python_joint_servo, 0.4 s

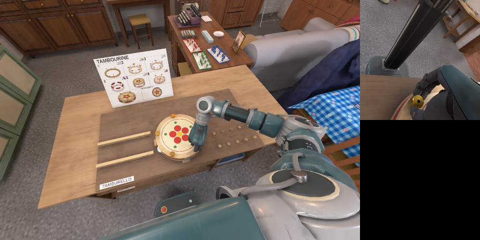R joints 36 53 -61 101 93 -90 -107, 346 -184 78, 0 -1 -100, -83 56 0, 18, tips 15 31 124, 23 63 125, 6 64 125, -10 40 62, -21 39 56. Torso joints 814. Base. Camera 121 -23 722, 52 -14 -84, -27 -96 0
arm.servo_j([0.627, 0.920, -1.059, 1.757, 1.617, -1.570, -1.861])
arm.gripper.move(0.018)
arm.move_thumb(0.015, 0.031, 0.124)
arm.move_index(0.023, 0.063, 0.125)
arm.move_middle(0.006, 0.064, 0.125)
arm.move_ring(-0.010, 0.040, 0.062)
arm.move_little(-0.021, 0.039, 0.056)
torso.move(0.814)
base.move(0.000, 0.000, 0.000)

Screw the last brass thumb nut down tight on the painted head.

arm.servo_j([0.372, 1.163, -0.926, 1.957, 1.606, -0.930, -1.172])
arm.gripper.move(0.002)
arm.move_thumb(0.018, 0.055, 0.115)
arm.move_index(0.022, 0.052, 0.121)
arm.move_middle(0.006, 0.053, 0.120)
arm.move_ring(-0.010, 0.041, 0.058)
arm.move_little(-0.021, 0.039, 0.053)
torso.move(0.816)
